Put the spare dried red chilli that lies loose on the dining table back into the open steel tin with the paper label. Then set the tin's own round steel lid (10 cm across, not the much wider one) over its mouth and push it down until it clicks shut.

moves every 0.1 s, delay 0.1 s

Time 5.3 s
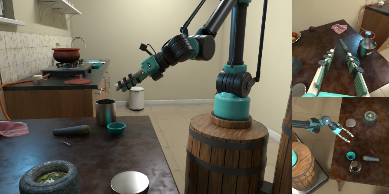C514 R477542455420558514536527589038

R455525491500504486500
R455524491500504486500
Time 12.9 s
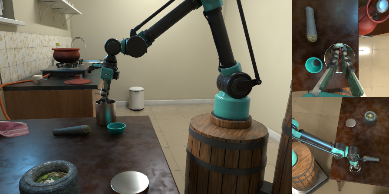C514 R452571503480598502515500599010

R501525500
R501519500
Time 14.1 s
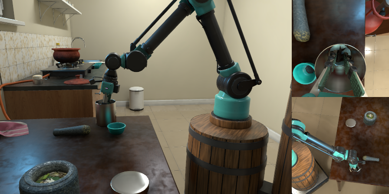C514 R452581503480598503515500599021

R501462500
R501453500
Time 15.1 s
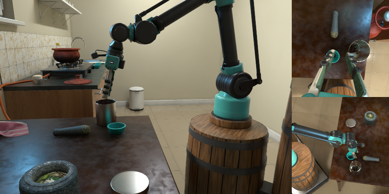C514 R461553477476597498499502600049

R520506451498491503500
R519506451498491503513
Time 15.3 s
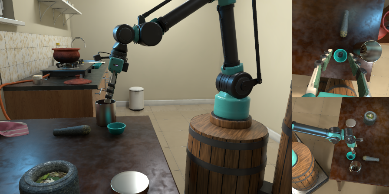C514 R465555469475597496494502600059

R519506451498491502500
R519506450498491502514
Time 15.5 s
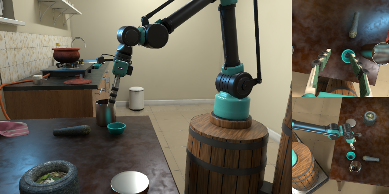C514 R470557455473596493485503599069

R519505450498491502500
R520505451499490503514
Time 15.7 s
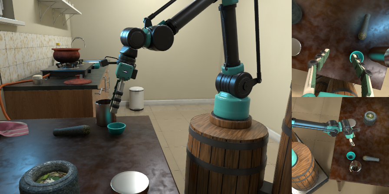C514 R473558446472596491480503598078

R520506451499490503500
R519506451498491503513
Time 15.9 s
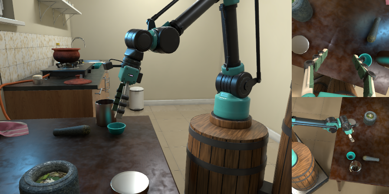C514 R478560433470595489471502596088

R519506451498492503500
R519505451499491503514
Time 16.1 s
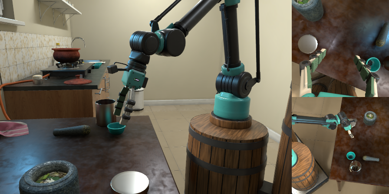C514 R482561422468594486465502594097

R519506451499491503500
R519507451499491503515
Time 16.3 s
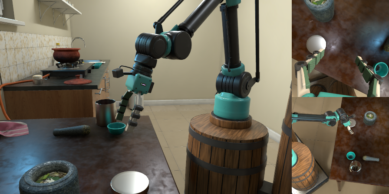C514 R485562413467593484460501592105

R518510452499491503500
R516515455499492503500
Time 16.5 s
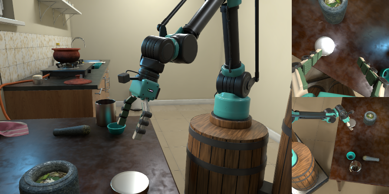C514 R490565400466592481453500588116

R512520462499494502500
R508523471499496501500
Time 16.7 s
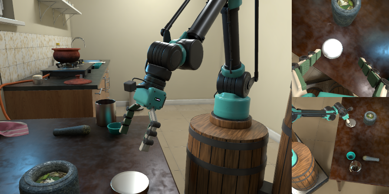C514 R492570391465591480449499586116

R504522482499497501500
R501518491
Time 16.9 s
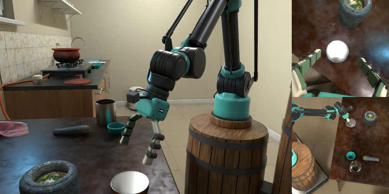C514 R493575386464591479447499585116

R500509497
R500502500
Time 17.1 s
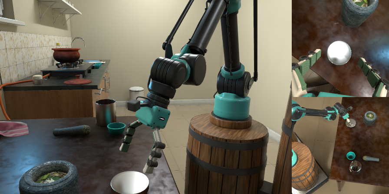C514 R493578385464591478447499584116

hold
hold
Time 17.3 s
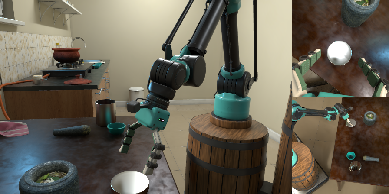C514 R493578385464591478446499584116

hold
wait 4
R499508500
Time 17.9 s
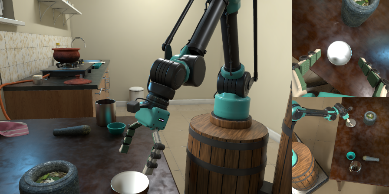C514 R493578385465591478446500584116

R497518499
R496524498
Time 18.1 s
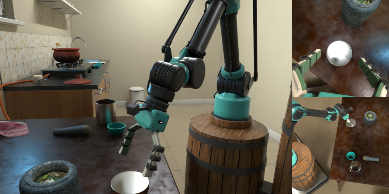C514 R492581385465591478447500584116

R497525497
R497520498499500499500
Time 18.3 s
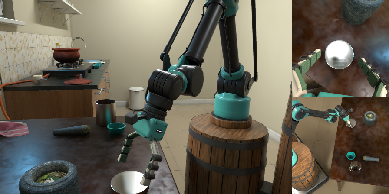C514 R491589384464591478447500584116

R498514499
R500506500500500500500
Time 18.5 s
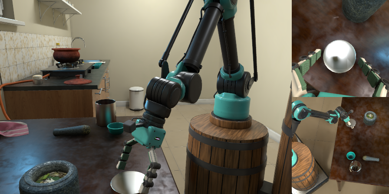C514 R490591384465591477447501585116

R501501500
hold
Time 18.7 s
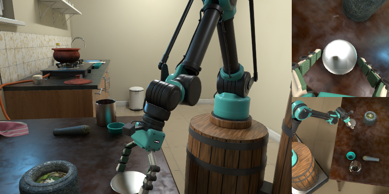C514 R490593384465591477447501584116

R500498500500500500474
hold
hold
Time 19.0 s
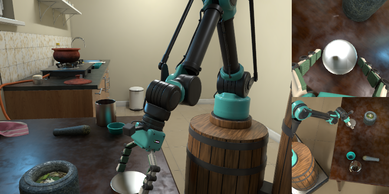C514 R490593384465591477447501585116

hold
hold
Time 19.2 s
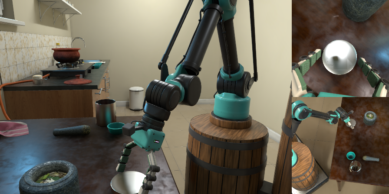C514 R490593384465591477447501585114

hold
R501499501
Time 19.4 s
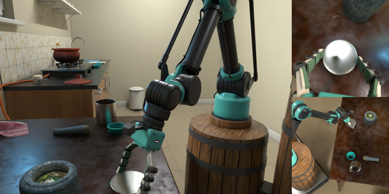C514 R490593384465591477447501584103

hold
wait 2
R500488502
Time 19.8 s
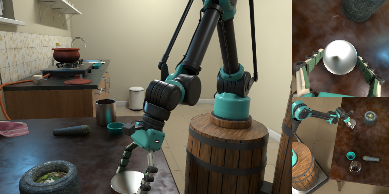C514 R490593384465591477447501585103

R499476505
R496468517
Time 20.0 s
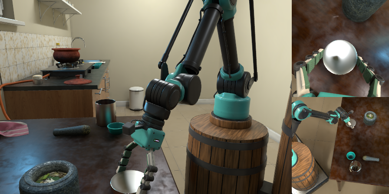C514 R490589385465591477447501585103

R492466529
R489468539500501500500
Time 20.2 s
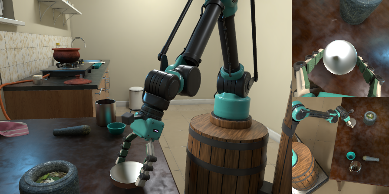C514 R489584387465591478446500584103

R487471543500502500500
R486472545500505500500
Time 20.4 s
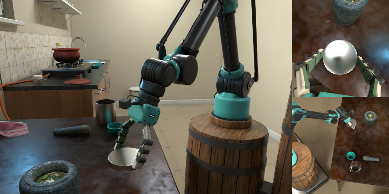C514 R487577396466591478447501585103

R486473546501508500500
R487474546501510500500
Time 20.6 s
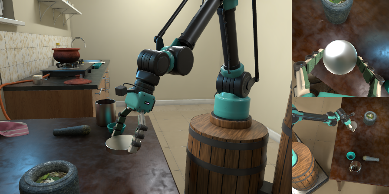C514 R484571406465591478450501586103

R487475546501510500500
R486476547501510500500
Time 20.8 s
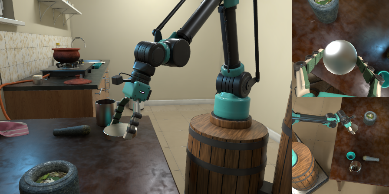C514 R480565416464592481456501590103

R485479548501510500500
R485483549501510501500
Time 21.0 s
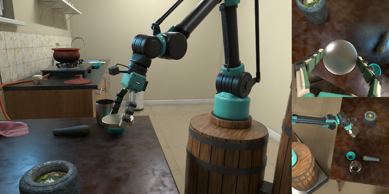C514 R477560427464592484463501593103

R485485550501510501500
R485488551501510501500
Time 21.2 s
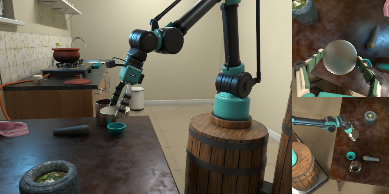C514 R473556440462592488472501596103

R485491551501510500500
R485494552501510501500
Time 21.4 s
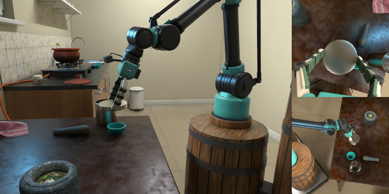C514 R469554452462592491479501598103

R484496552501510501500
R484498552501511501500
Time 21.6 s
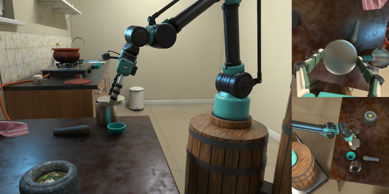C514 R467553460461592493485501599103

R484499552501511501500
R485499552501510501500
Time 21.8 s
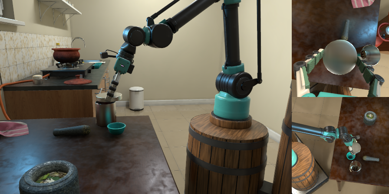C514 R463553472460592496493501600103

R485500551501509501500
R486503546501508502500
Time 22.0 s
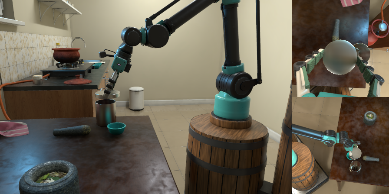C514 R460553483460592499500501600103

R488506539501506502500
R492509529501504501500
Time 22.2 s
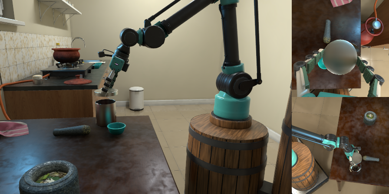C514 R456554496459591502507501600103

R494511519
R497507509
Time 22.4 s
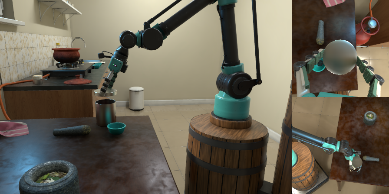C514 R455556501459591503509501600103

hold
hold
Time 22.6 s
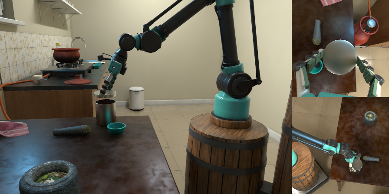C514 R454558503458591504510500600103

hold
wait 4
R503504499500500504500
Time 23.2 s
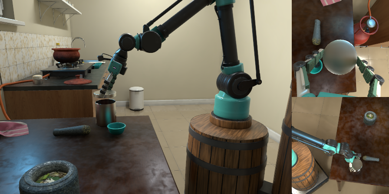C514 R454558503459591504510500600103

R505510499500500508500
R506512499500500509500
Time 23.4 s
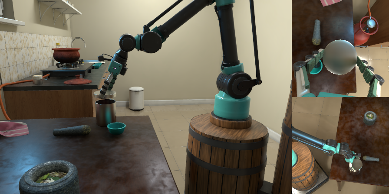C514 R454559503457590504510500600103

R505510499500500508500
R502506499500500505500
